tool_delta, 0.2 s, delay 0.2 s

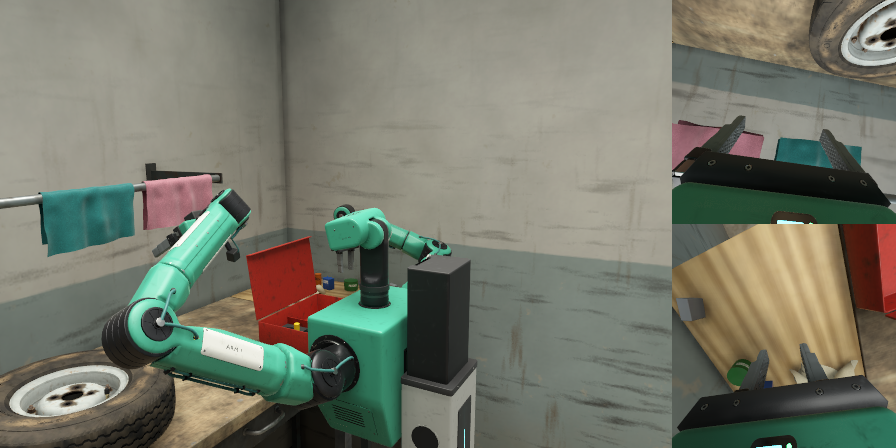R 28 520 1960, 1 100 -2, -69 -1 -73, 46. L -392 272 1253, -73 50 46, -53 0 -85, 110. Base. Camera 656, 0 17 98, 100 2 0

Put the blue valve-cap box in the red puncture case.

R414459503501499504500 L500500500500500500500 B500500500
